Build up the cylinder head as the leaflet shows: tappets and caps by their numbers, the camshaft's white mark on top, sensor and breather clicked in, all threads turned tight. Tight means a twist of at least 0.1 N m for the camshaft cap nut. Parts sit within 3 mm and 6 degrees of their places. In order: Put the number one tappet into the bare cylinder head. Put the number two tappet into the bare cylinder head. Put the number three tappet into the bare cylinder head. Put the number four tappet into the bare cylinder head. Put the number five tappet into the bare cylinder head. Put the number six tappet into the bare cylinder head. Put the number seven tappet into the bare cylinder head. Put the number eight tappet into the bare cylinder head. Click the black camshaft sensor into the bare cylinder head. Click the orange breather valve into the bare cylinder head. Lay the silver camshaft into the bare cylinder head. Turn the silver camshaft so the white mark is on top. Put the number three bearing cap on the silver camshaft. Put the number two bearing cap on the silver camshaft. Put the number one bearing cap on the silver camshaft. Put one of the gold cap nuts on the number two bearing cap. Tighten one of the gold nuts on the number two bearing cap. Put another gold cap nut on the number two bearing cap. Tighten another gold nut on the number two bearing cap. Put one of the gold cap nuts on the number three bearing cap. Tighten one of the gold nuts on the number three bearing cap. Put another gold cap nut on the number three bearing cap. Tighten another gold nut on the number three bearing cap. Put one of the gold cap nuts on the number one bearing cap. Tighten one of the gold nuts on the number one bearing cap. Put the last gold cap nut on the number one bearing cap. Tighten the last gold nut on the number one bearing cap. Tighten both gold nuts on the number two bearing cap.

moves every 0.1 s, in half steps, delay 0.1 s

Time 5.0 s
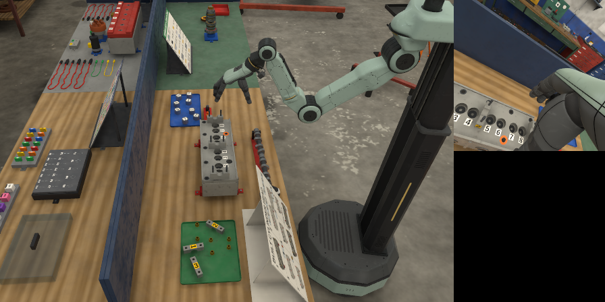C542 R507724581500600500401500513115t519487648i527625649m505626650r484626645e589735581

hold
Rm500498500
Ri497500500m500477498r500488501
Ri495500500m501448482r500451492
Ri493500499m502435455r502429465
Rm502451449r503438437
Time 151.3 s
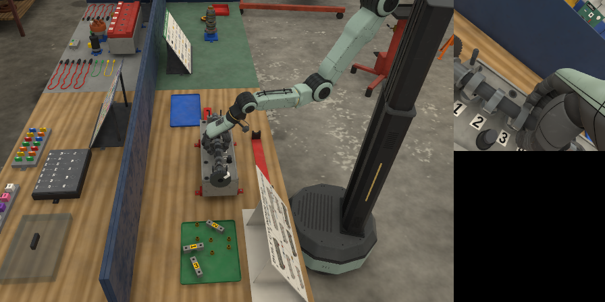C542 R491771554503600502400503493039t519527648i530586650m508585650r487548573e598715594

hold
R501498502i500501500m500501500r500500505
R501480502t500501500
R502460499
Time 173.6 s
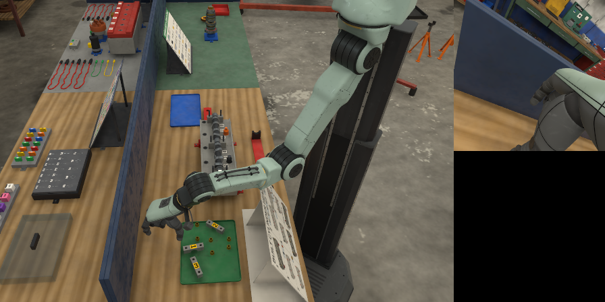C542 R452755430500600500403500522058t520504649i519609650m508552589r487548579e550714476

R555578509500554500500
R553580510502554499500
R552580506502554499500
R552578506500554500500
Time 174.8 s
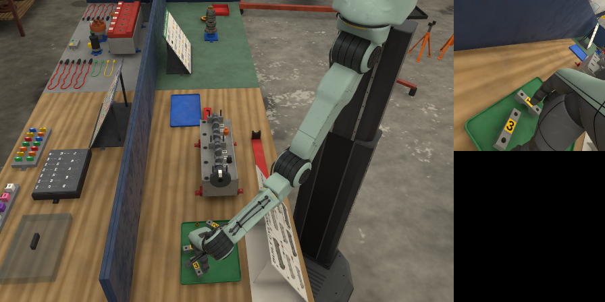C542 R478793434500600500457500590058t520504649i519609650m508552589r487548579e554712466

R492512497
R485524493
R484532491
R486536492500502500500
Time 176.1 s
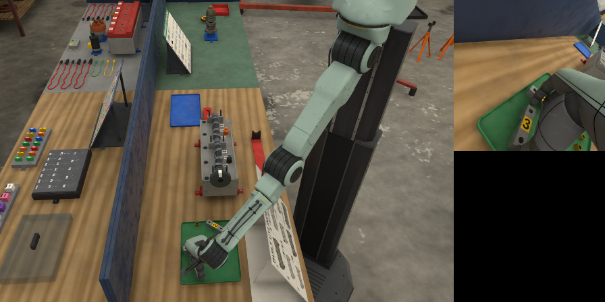C542 R474803433500600500457500590057t520504649i519608650m508552589r487548579e545702458

Rt500505500i500496500
Rt500504500i500496500
Rt500499500i500496500
Rt500507500i501493500
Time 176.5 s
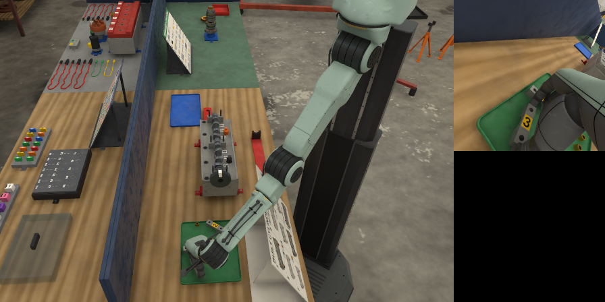C542 R474803433500600500457500590050t519509649i519604650m508552589r487548579e545703459

R500496500t501522499i502479499m500500497r500500497
R500484500t502537494i504466495m500500496r500500496
R500470500t503540493i504462494
R500460500t503541492i504460493m500500496r500500497
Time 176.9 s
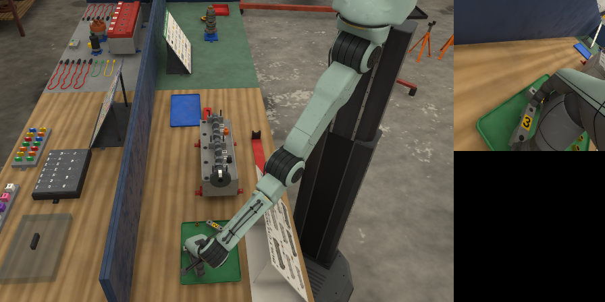C542 R474800432500600500457500590047t520512649i520602650m508553586r487549576e546704460

R501456502i504460492m500500496r500500497
R501450508500496500500r500500497
R497444516500490500500m500500496r500501497
R498442524500488500500m500500496r500501497
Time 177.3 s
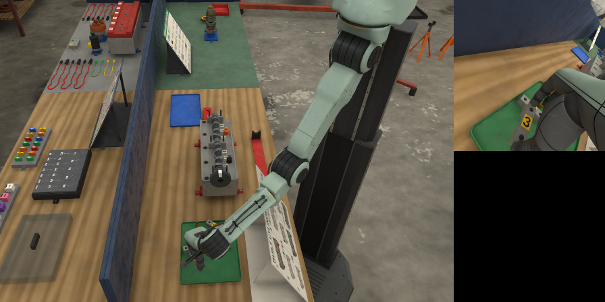C542 R474790433500600500455500589046t520512649i519602650m508553582r487549573e551710465

R496442540500486500500
R495444553502484499500m500500497r500501497
R493446567502484499500
R490448585500482500500m500501498r500501498
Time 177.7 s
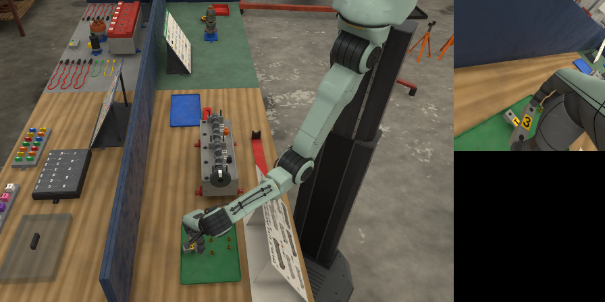C542 R473777443500600500445500584046t520512649i519602650m508553578r487550569e558717475

R487452601500482500500
R488458609503482501500t502540492r500501499
R487466612503482501500
R487470612500482500500
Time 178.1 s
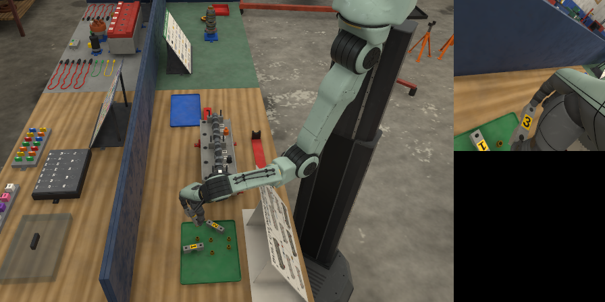C542 R470767465500600500434500575047t520512649i519602650m508554576r487551568e565723488

R487472612500482500500
R488474614503482501500
R489474613503482501500
R494472614501484502500
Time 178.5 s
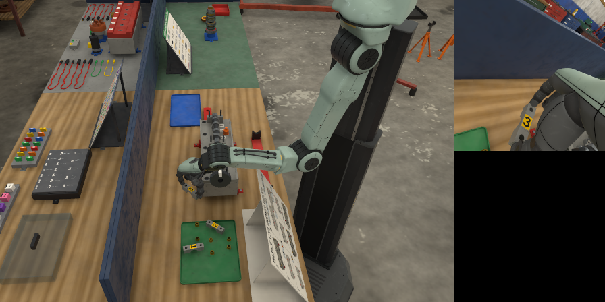C542 R467761490500600500424501565047t520512649i519602650m508554576r487551568e571727498

R496472613501484502500
R500474613503482501500
R502472613503482501500
R507472613501482502500
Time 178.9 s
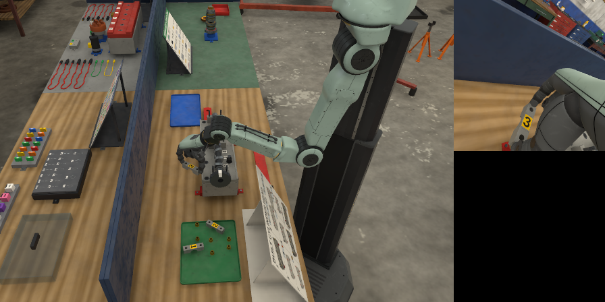C542 R467755516500600500416500554047t520512649i519602650m508554576r487551568e575728505

R511472613500484500500
R513472613502484499500
R515472612503482501500
R521472612503482501500
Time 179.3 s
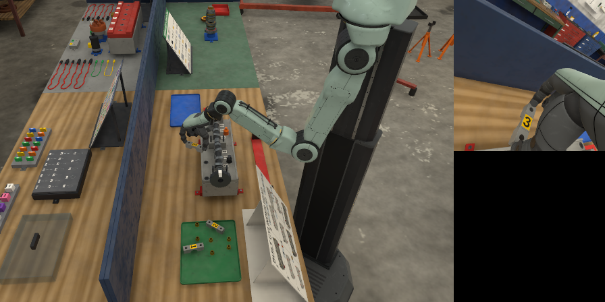C542 R469749541500600499409500542047t519512649i519602650m508554576r487551568e574727512

R525472610502484499500
R527472610502484499500
R529472609502482499500
R529472611502482499500
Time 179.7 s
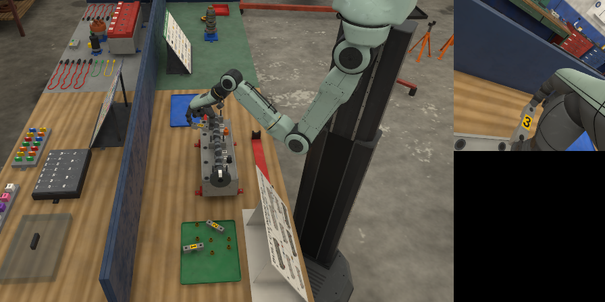C542 R474743565500600500404500529047t519512649i519602650m508554576r487551568e571726520

R529474611500484500500
R531478610500482500500
R531486610502480499500
R530498613502480499500
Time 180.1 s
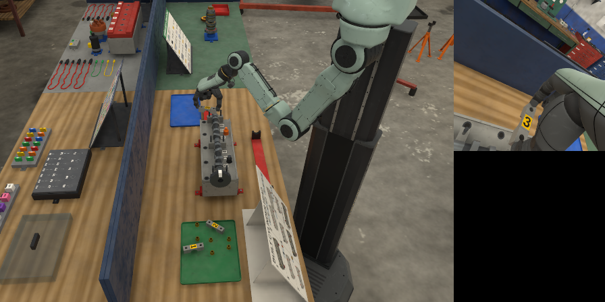C542 R481738590499600500401499515047t519512649i519602650m508554576r487551568e566721535

R530516606500478500500
R525544589500476500500
R519564566502478499500
R511564534502486499500
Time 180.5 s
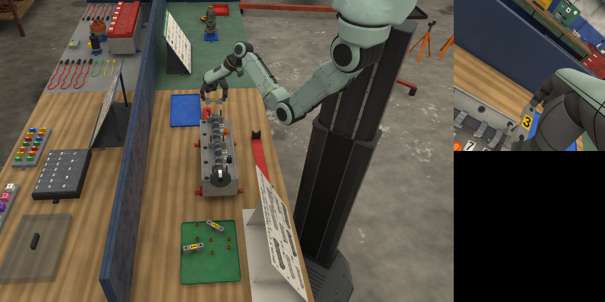C542 R486744612500600499400500498047t519512649i519602650m508554576r487551568e564715550

R504548509502494499500
R499524498
hold
hold
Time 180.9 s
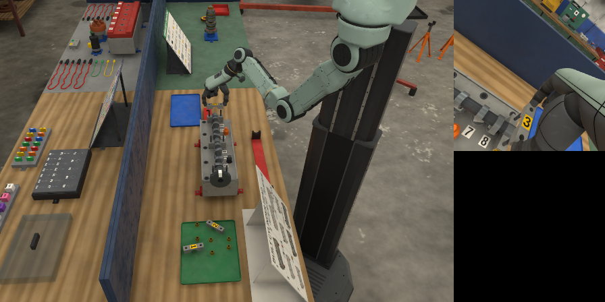C542 R487753615500600500400500493047t519512649i519602650m508554576r487551568e564713553

hold
R500510496499498503500
R500518494499496503500
R500518496
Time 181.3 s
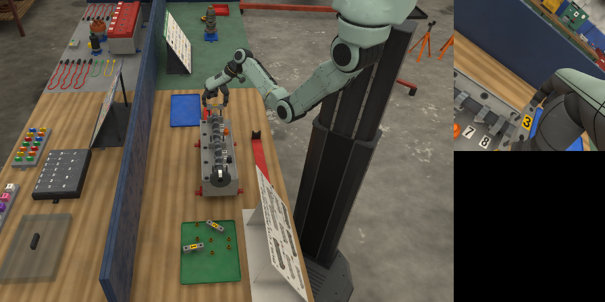C542 R487754614499600499400499492047t519512649i519602650m508554576r487551568e564714552

R499512498
R499512498
R500512500
hold
